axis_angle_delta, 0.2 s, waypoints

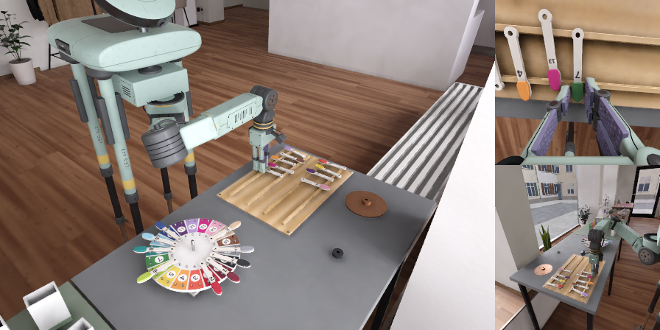R 505 183 28, 0 0 -100, 20 -98 0, 23. Base. Camera 1204 -535 690, -61 57 -55, 68 73 -1

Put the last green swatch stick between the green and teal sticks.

position: 0.0 0.0 -0.1; gripper: 1.3
base: 0.0 0.0 0.0
